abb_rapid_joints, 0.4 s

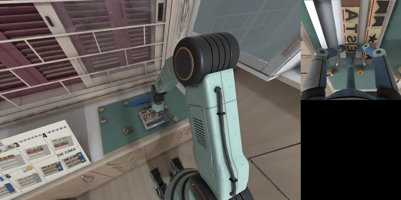R joints 4 23 115 1 30 25, 415 -33 45, 1 -1 -100, 87 -50 2, 29, tips 0 -24 146, 21 12 146, -16 9 145. Torso joints 188. Base. Camera 50 179 685, 60 -26 -75, -40 -92 0
MoveAbsJ [4.0,23.1,115.2,0.7,30.3,25.4], vmax, fine, tool0;
g_MoveTo 29.2;
Set_thumb [0.0,-24.3,146.5];
Set_index [21.3,12.4,146.1];
Set_middle [-16.4,9.4,144.7];
Set_torso [188.3];
Set_base [0.0,0.0,0.0];

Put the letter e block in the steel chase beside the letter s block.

MoveAbsJ [3.4,23.6,114.6,0.2,30.9,26.5], vmax, fine, tool0;
g_MoveTo 14.3;
Set_thumb [0.0,-22.1,145.6];
Set_index [18.4,8.2,144.5];
Set_middle [-16.5,9.4,144.7];
